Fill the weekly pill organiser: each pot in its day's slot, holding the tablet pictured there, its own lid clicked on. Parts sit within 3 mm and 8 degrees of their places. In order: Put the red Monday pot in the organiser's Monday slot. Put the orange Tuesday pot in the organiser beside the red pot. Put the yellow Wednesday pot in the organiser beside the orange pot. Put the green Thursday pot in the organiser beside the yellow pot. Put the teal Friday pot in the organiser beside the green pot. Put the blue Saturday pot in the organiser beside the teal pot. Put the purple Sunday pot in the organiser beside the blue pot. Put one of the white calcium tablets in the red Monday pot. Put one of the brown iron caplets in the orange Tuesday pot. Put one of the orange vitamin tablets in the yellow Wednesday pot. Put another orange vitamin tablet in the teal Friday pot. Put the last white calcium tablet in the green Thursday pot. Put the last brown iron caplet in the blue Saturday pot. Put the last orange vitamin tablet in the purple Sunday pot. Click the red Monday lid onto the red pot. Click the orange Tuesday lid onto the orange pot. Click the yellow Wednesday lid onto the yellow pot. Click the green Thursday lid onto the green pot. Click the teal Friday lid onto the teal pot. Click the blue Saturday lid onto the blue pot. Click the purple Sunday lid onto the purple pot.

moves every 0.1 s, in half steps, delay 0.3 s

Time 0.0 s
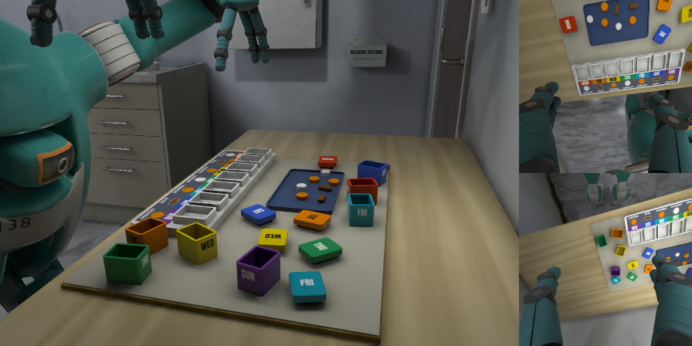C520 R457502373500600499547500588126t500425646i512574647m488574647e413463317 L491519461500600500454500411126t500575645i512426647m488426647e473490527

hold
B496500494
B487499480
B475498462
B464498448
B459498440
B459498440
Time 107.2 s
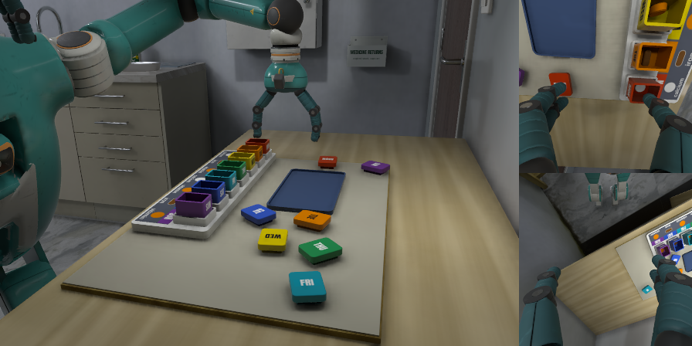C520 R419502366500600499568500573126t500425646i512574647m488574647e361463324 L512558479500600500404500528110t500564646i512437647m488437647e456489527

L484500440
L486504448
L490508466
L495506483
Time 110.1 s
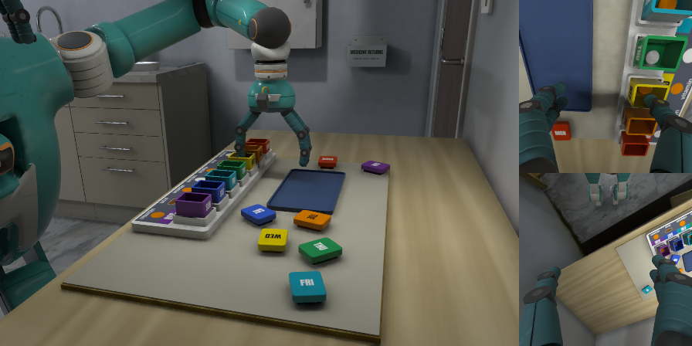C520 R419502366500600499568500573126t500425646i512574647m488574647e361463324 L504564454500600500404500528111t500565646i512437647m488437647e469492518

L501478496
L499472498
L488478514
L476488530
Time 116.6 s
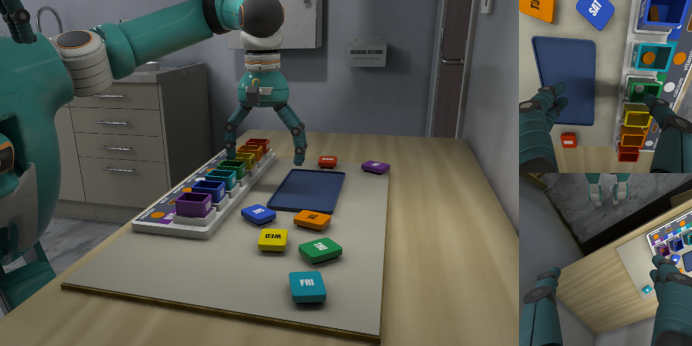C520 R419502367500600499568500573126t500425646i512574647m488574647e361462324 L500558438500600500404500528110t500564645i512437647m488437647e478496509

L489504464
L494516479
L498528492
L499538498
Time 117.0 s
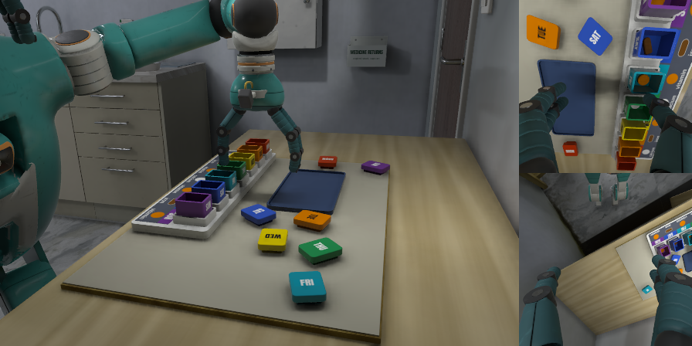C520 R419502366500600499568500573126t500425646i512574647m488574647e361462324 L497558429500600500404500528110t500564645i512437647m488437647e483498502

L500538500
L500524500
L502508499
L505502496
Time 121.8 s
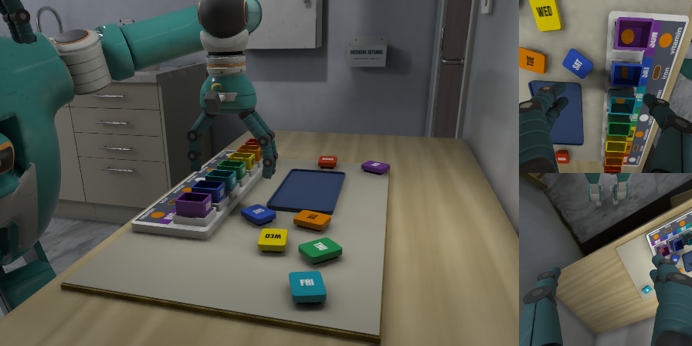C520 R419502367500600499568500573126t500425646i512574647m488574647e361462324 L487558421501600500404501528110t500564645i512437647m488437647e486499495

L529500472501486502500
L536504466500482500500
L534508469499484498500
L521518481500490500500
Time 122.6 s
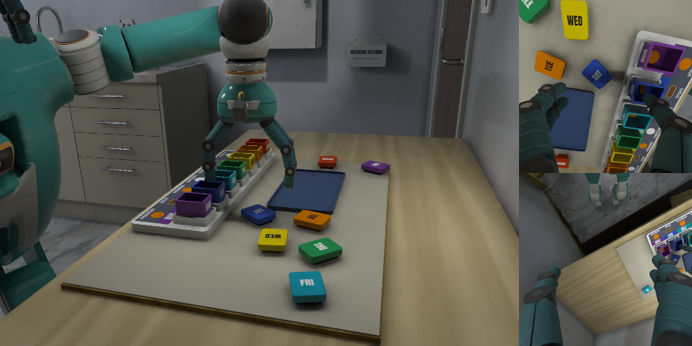C520 R419502366500600499568500573126t500425646i512574647m488574647e361462324 L494561414499600500401499516110t500564645i512437647m488437647e489502488

L497508497500506500500
L493500492500516500500
L490500486499524498500e503498489
L494500481499530498500e504498486
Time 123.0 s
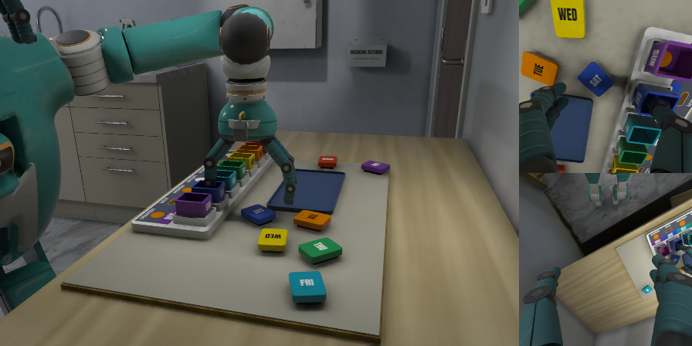C520 R419502366500600499568500573126t500425646i512574647m488574647e361462324 L494567414500600500401500517110t500564645i512437647m488437647e490505488

L500500481500532500500e505500482
L502498487500520500500
L501490496
L500476500
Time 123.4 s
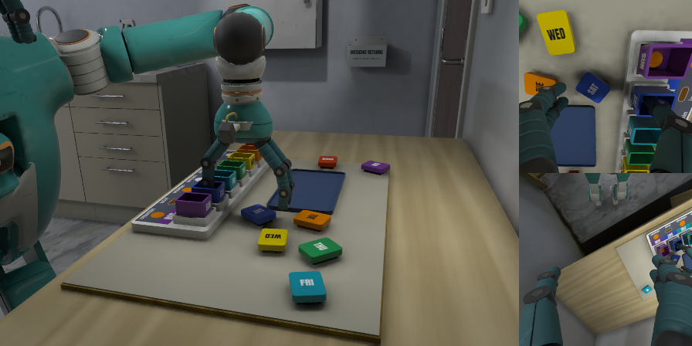C520 R419502366500600499568500573126t500425646i512574647m488574647e361462324 L493567411500600500406500534110t500564645i512437647m488437647e491505485

L497466503500500500500
L494462506
L489464512
L483476526500494500500
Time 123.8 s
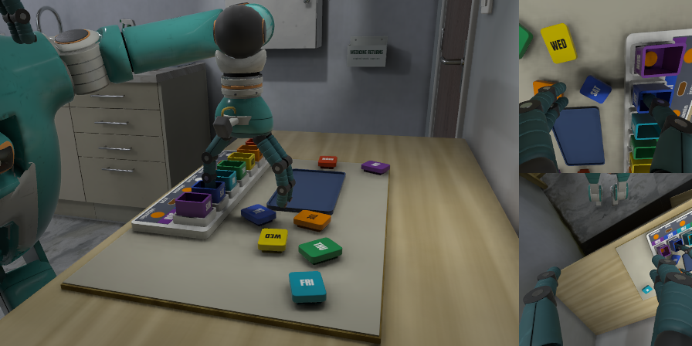C520 R419502366500600499568500573126t500425646i512574647m488574647e361462324 L493563410500600500408500540110t500564645i512437647m488437647e491504484

L477492542500486500500
L477502549500482500500
L480504544500484500500
L489504524500490500500
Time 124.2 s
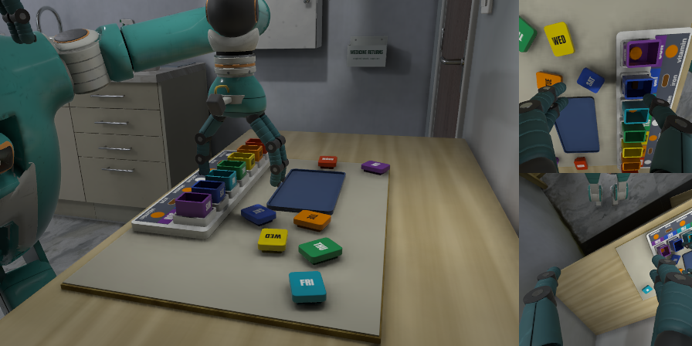C520 R419502366500600499568500573126t500425646i512574647m488574647e361462324 L490557414500600500407500537110t500564645i512437647m488437647e490501487

L496502507
hold
L500500500
L499500498
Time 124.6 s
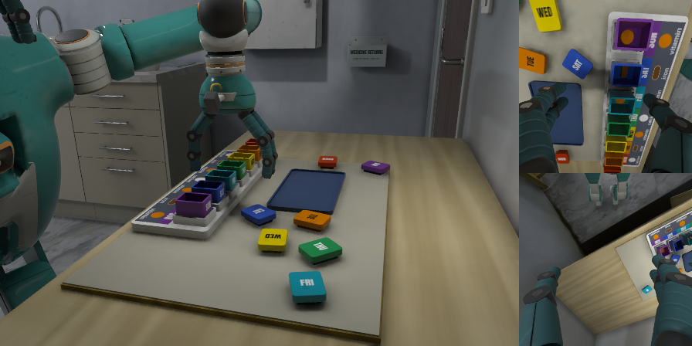C520 R419502367500600499568500573126t500425646i512574647m488574647e361462324 L486558421501600500404501528110t500564645i512437647m488437647e486500495

L502498487
L506498471
L508500451
L510502438
L511504432
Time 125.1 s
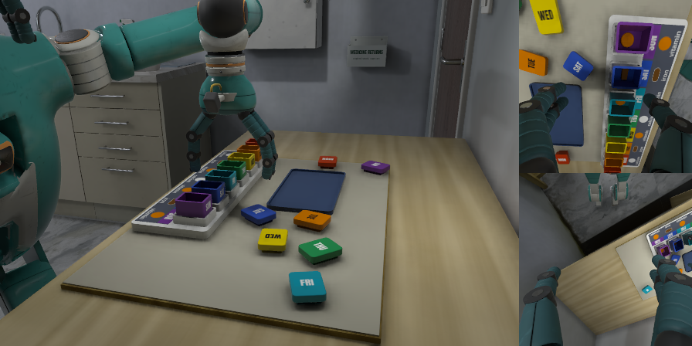C520 R419502367500600499568500573126t500425646i512574647m488574647e361462324 L487557419500600500404500528110t500564645i512437647m488437647e487500494

L511504434e515508433
L510504445500500500500
L506504458
L504514478
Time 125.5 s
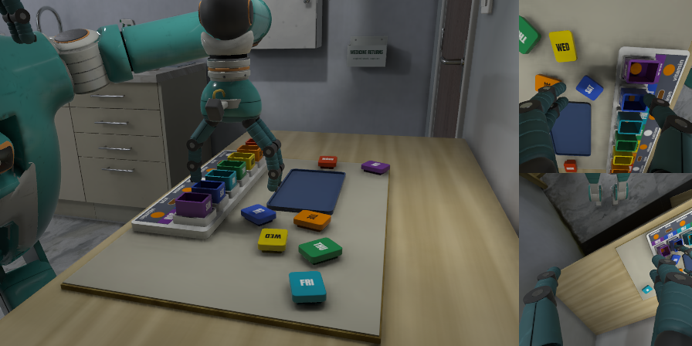C520 R419502366500600499568500573126t500425646i512574647m488574647e361462324 L489558406500600500404500528110t500564645i512437647m488437647e491503482

L501528491
L500538500
L500538500
L498524501
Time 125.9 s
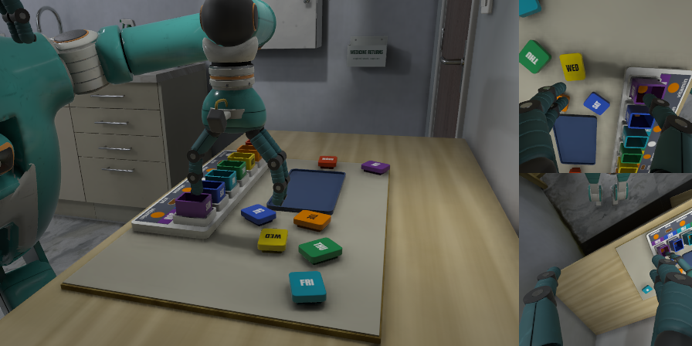C520 R419502366500600499568500573126t500425646i512574647m488574647e361462324 L490561399500600500404500528110t500564645i512437647m488437647e493504473

hold
L499500502
L499500502
L498496501
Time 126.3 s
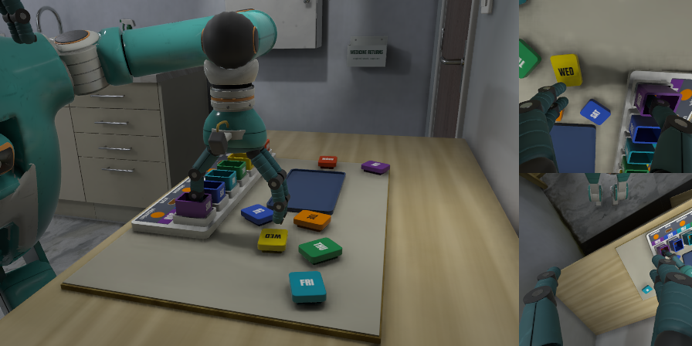C520 R419502366500600499568500573126t500425646i512574647m488574647e361463324 L490567399500600500404500528110t500564645i512437647m488437647e493507473

L500490500
L498478501
L496468501
L494466502
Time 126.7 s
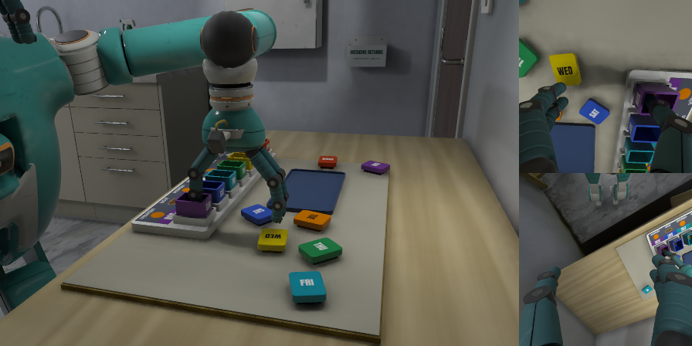C520 R419502366500600499568500573126t500425646i512574647m488574647e361463324 L490566399500600500404500528110t500564645i512437647m488437647e493507473

L494472502
L498484501
L500494500
hold
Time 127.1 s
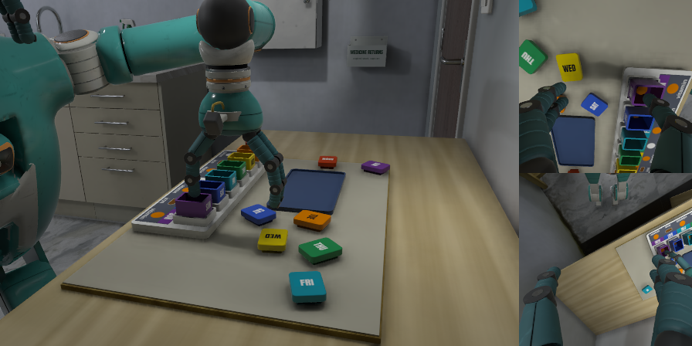C520 R419502366500600499568500573126t500425646i512574647m488574647e361463324 L489560399500600500404500528110t500564645i512437647m488437647e493505473

hold
L507496523
L515492548
L521494575
L527498594
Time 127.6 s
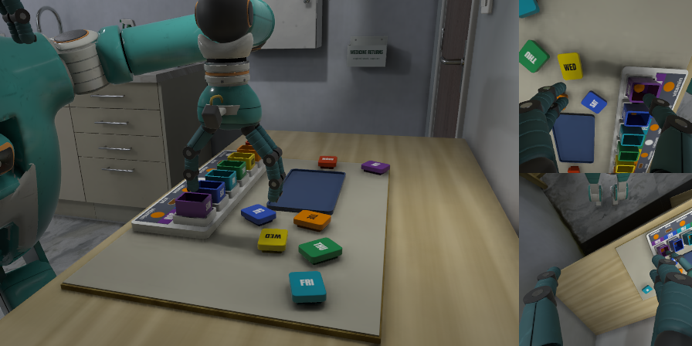C520 R419502366500600499568500573126t500425646i512574647m488574647e361463324 L489558399500600500404500528110t500564645i512437647m488437647e493504473

L531500601
L530500604
L529502602
L531502601
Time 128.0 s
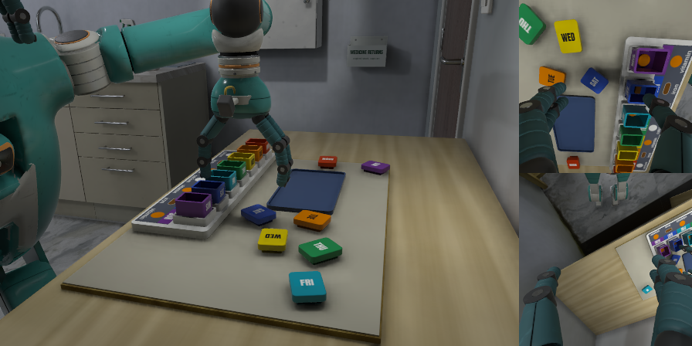C520 R419502366500600499568500573126t500425646i512574647m488574647e361463324 L493557414500600500404500528110t500564645i512437647m488437647e489502488

L531500601
L530500604
L530502604
L530504598500500500500e446480548
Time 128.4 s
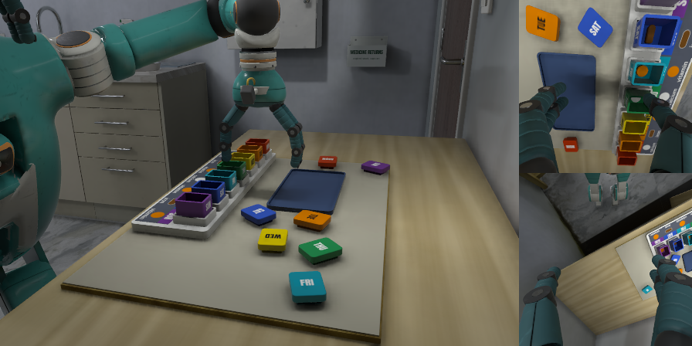C520 R419502366500600499568500573126t500425646i512574647m488574647e361463324 L499557436500600500404500528110t500564645i512437647m488437647e479497507

L523506577
L516508552
L508506527
hold
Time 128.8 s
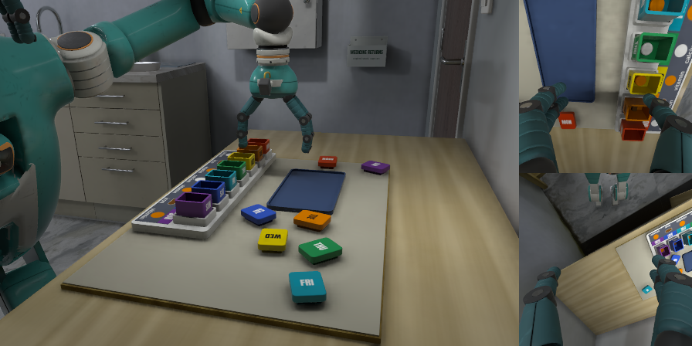C520 R419502366500600499568500573126t500425646i512574647m488574647e361462324 L506558458500600500404500528110t500564645i512437647m488437647e466491520

hold
hold
L503508503
L506516505
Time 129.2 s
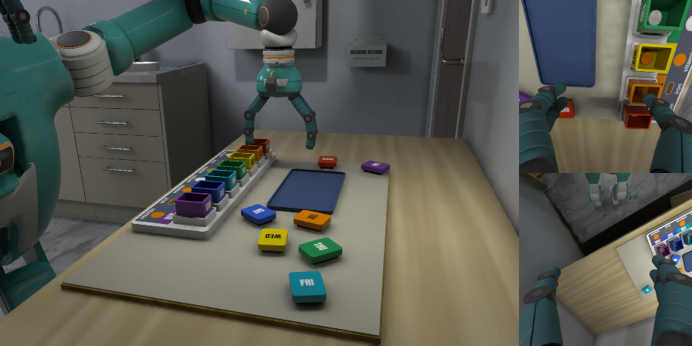C520 R419502366500600499568500573126t500425646i512574647m488574647e361462324 L508558465500600500404500528110t500564645i512437647m488437647e463490523

L505528503
L502534501
L500530500
L500522500
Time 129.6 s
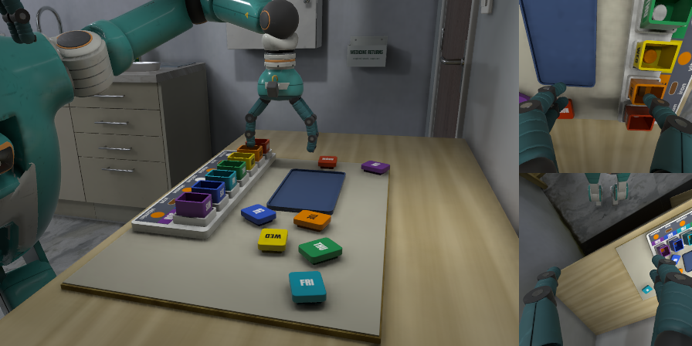C520 R419502366500600499568500573126t500425646i512574647m488574647e361462324 L509561466500600500404500528110t500564645i512437647m488437647e463490523

L501512498
hold
L501504498
L501502498
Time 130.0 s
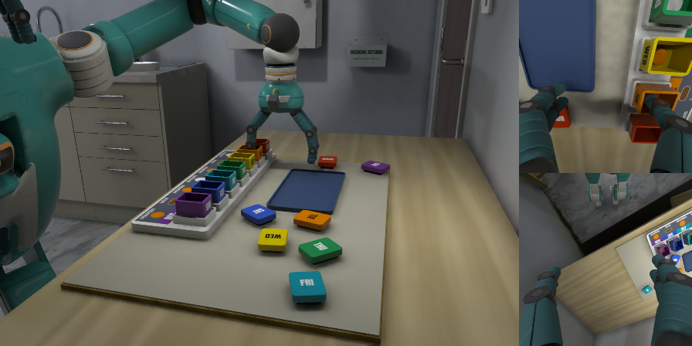C520 R419502366500600499568500573126t500425646i512574647m488574647e361462324 L509566466500600500404500528111t500565645i512437647m488437647e464491522

L501498498
L502492499
L498478501t500498501
L496466501t500499500
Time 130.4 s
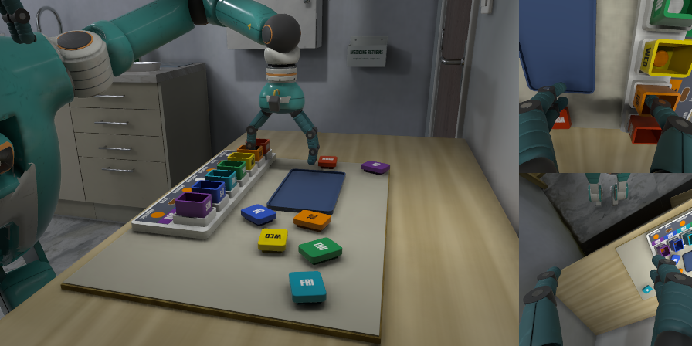C520 R419502366500600499568500573126t500425646i512574647m488574647e361462324 L509566465499600500404499528111t500565645i512437647m488437647e465491522

L493462504t500501500
L488464510t500501500
L482476522
L475490535e463494524
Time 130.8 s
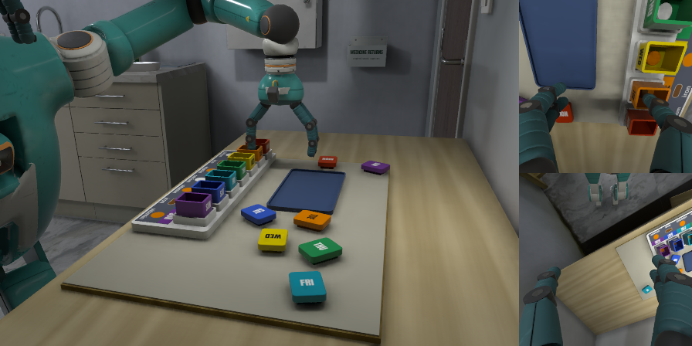C520 R419502366500600499568500573126t500425646i512574647m488574647e361462324 L509561465500600500404500528109t500563646i512437647m488437647e463490522

L472500538
L477504534
L487504521
hold
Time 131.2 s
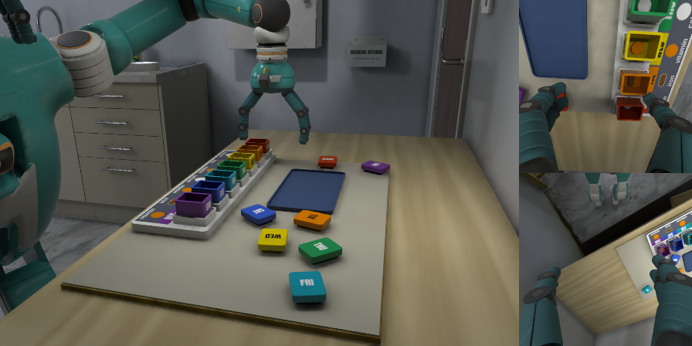C520 R419502366500600499568500573126t500425646i512574647m488574647e361462324 L504557471500600500404500528110t500564646i512437647m488437647e458488526

hold
hold
L508496500500484500500t500496500i500504500m500504500
L521494500500468500500t500488500i500512500m500512500
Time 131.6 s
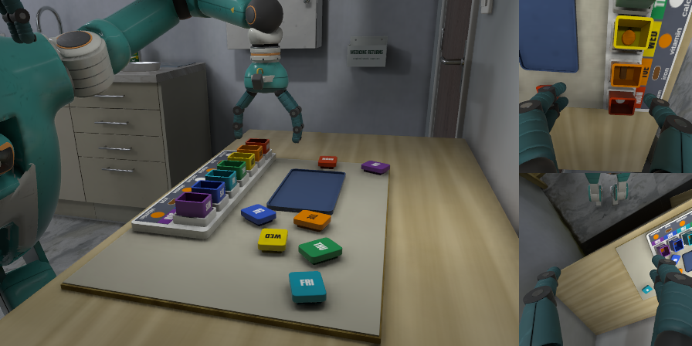C520 R419502366500600499568500573126t500425646i512574647m488574647e361463324 L502558474500600500404500528110t500564646i512437647m488437647e453487529

L534494500500452500500i500512500m500512500
L542496500500440500500t500491500i500512500m500512500
L546498499500434500500t500495500i500512500m500512500
L546500499500434500500t500496500i500512500m500512500
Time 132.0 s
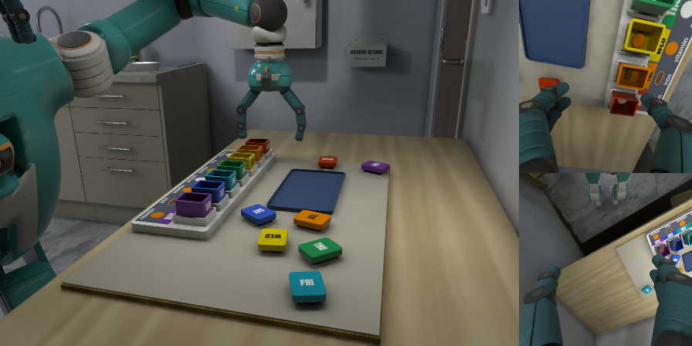C520 R419502366500600499568500573126t500425646i512574647m488574647e361463324 L505557474500600500401500513097t500558646i512444647m488444647e454487528

L546500499500434500500t500495500i500511500m500505500
L546500499500434500500t500492500i500505500m500505500
L544500499500434500500t500491500i500503500m500504500
L544500499500434500500t500496500i500501500m500501500
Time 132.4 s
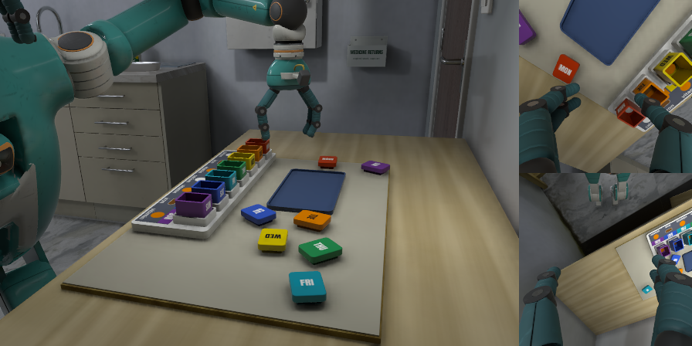C520 R419502366500600499568500573126t500425646i512574647m488574647e361463324 L515556474500600500406500465076t500551646i512457647m488458647e460488524

L544502499500432500500t500500499i500504500m500503500
L546506499500434500500t500498500i500501500
L546518499500434500500i500501500
L542534500500440500500t500493500i500504500m500504500
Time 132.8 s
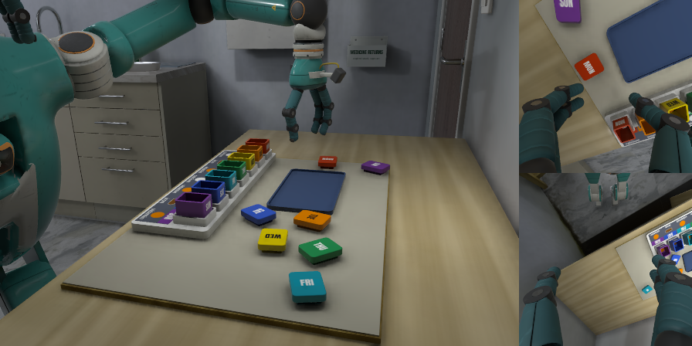C520 R419502366500600499568500573126t500425646i512574647m488574647e361463324 L524556474500600500434500425065t500543646i512461647m488461647e466490520

L527542500500460500500t500499500i500501500m500501500
L511540501500482500500t500496500i500503500m500503500
L502524499t500499500i500498500m500498500
L499508498t500499500
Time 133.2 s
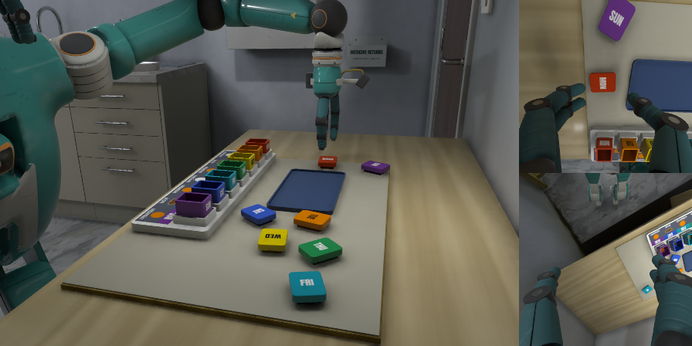C520 R419502366500600499568500573126t500425646i512574647m488574647e361463324 L533562474500600500474500403059t500539646i512464647m488464647e472494516

Lt500501500m500498500
hold
L501502502i500499500
L499514504
